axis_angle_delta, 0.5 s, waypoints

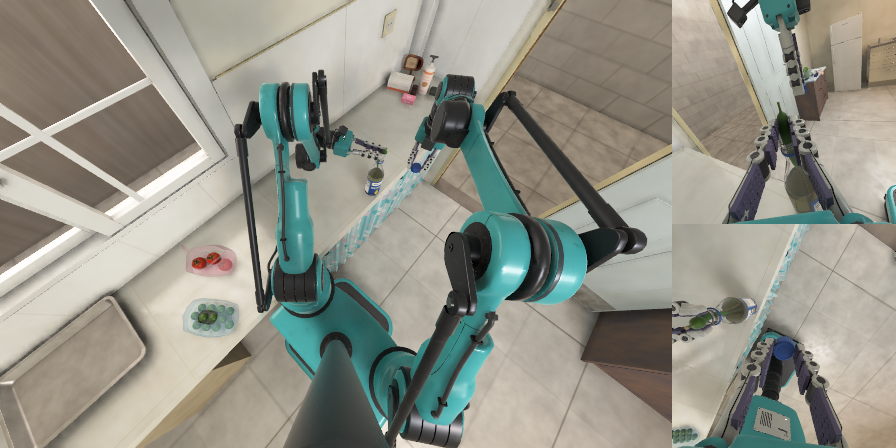R 558 178 278, 0 0 -100, 25 -97 0, 30. L 533 312 254, 49 -86 -12, -87 -49 -6, 16. Camera 19 45 877, 30 28 -91, 68 -73 0

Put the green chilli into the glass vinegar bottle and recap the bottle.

right position: 0.0 0.0 0.0; gripper: 2.1
left position: 0.0 0.0 -0.1; rotation: 0.46 0.81 0.37 0.2; gripper: 5.6
